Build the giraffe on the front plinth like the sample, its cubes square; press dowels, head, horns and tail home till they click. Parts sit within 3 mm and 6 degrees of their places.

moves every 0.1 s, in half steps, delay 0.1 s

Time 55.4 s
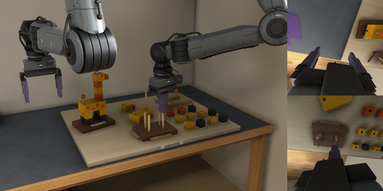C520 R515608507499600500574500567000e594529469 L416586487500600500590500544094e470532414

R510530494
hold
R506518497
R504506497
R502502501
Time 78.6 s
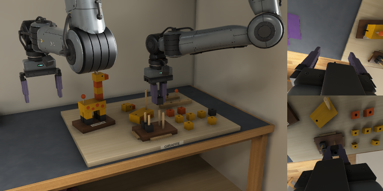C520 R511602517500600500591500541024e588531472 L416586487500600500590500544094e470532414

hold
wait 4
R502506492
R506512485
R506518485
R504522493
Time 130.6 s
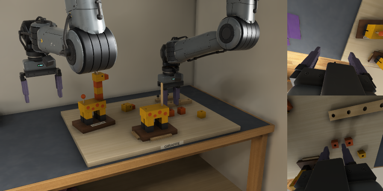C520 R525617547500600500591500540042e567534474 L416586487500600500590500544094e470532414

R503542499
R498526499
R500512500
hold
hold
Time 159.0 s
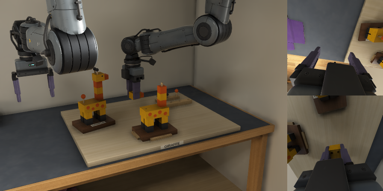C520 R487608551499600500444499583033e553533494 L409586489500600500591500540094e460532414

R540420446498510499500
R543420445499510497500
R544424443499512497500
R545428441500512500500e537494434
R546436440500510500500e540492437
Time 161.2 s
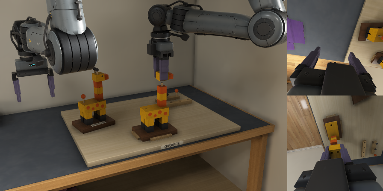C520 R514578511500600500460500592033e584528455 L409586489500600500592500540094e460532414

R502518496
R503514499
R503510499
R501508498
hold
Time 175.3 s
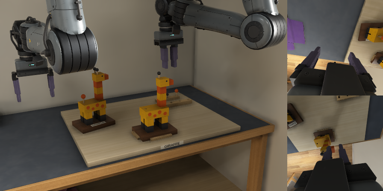C520 R524571526503600497591498541026e579530458 L409586489500600500592500540094e460532414

R542556590
R535560591502500501500
R530562593
R522562594504500502500
R513562594
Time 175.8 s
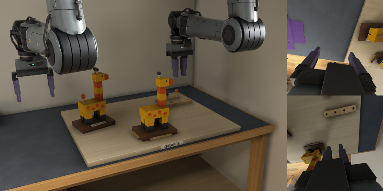C520 R535587550502600497591499540026e568533467 L409586489500600500592500540094e460532414

R505562597
R498560598
R487556600504500502500
R475552596
R463544593
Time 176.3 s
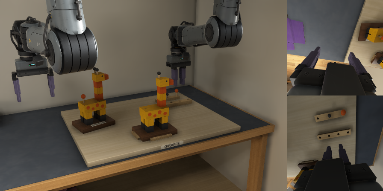C520 R536604576501600498591500540026e560534490 L409586489500600500592500540094e460532414

R459534584
R462520562
R472510536502500501500
R486504516
hold
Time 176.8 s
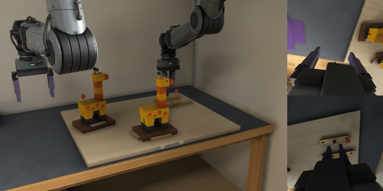C520 R526612595500600499591500540026e552527513 L409585489500600500592500540094e460532414

hold
hold
hold
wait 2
R499526502
R499550502500500500492
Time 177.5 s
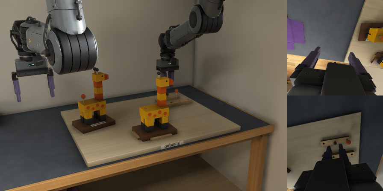C520 R526612595500600500591500541026e552526514 L409586489500600500592500540094e460532414

R500552500
R500540500
R500524500
hold
hold
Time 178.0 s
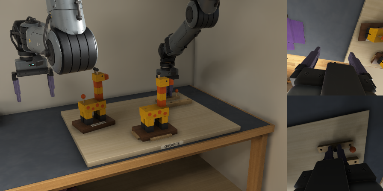C520 R526623595500600499591500540018e550523521 L409586489500600500592500540094e460532414

R500498500500500500482
hold
R500500500
hold
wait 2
R503486499
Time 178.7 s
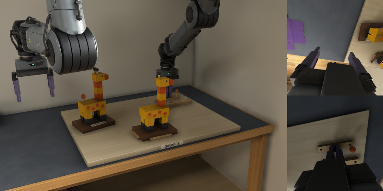C520 R526623595500600499591500540010e550523521 L409586489500600500592500540094e460532414

R506472492
R517470468
R529472443
R535464419
R533450410498500499500
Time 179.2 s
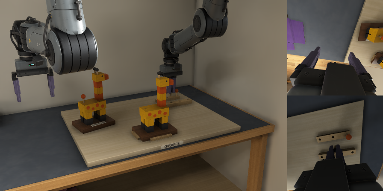C520 R530615587500600500591500540010e554529508 L409586489500600500591500540094e460532414

R528442407
R521438408
R513436409498500499500
R507434409496500498500
R503432409
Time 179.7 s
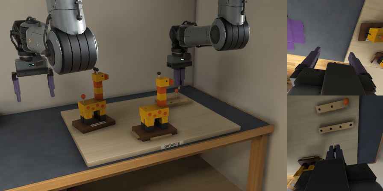C520 R536599562500600499591500541010e563534479 L409586489500600500591500540094e460532414

R498432409
R490434407498500499500
R483436408
R476438409496500498500
R470442409
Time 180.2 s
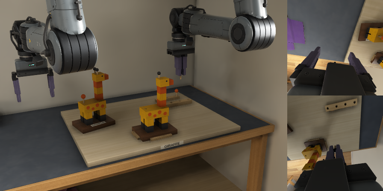C520 R534580537501600498591499541010e572531458 L409586489500600500591500540094e460532414

R458450410
R448458412498502499500
R438470420
R435484432498500499500
R445494452
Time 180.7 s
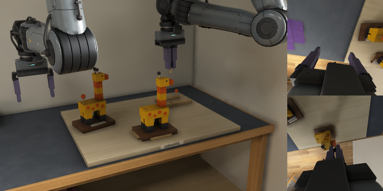C520 R521569514503600498592498540010e586527455 L409586489500600500592500540094e460532414

R462502472
R482504487
hold
R498500499
hold
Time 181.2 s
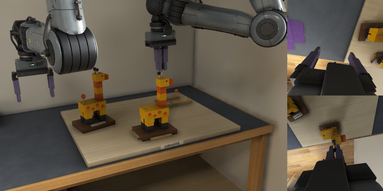C520 R514568509503600497592499540010e586528459 L409586489500600500592500540094e460532414

hold
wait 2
R500512500498500499500
R500524500
R500522500498500499500
R502516501500500500500
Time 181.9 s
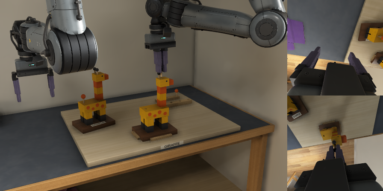C520 R514571509503600496592499540010e586528459 L409586489500600500591500540094e460532414

R503512499509500504500
R504508495516500508500
R504506495510500507500
hold
hold
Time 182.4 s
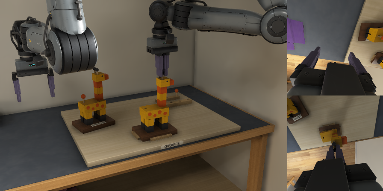C520 R515573508500600503592499540010e593526462 L409586489500600500591500540094e460532414

hold
R501506498503500499500
R499510497504500500500
R501514498504500500500
R502518496504500500500
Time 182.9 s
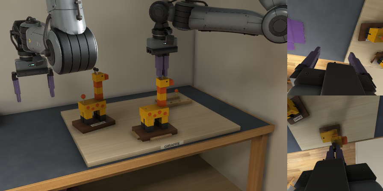C520 R514574508499600505592499540010e595526464 L409586489500600500592500540094e460532414

R502514496504500500500
hold
hold
R500504500494500499500
R499500502489500499512
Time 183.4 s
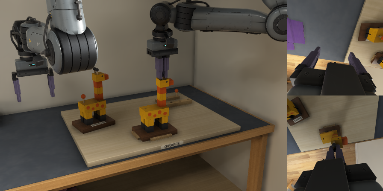C520 R514575508499600508592498540010e598525468 L409586489500600500592500540094e460532414

hold
hold
R502500501
R500500500
hold
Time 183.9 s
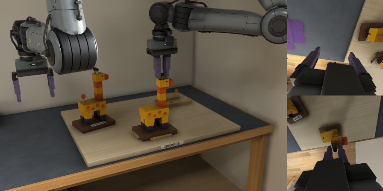C520 R514575508499600503592499540022e593526462 L409586489500600500592500540094e460532414

hold
hold
R500484500
R499470502
R496474509496500498500
R495488515492500498500
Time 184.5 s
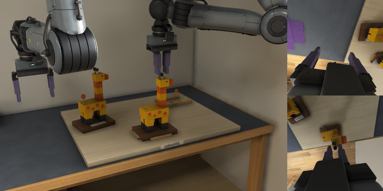C520 R514571509499600503592499540022e593526462 L409586489500600500592500540094e460532414

R495496511
hold
hold
R500500500500500500486
hold
hold
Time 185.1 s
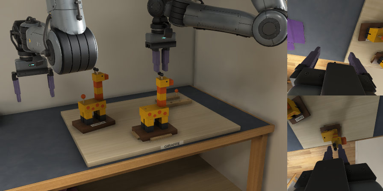C520 R514570510500600500592500540022e587528459 L409586489500600500592500540094e460532414

hold
hold
hold
hold
R500506500
R500510500
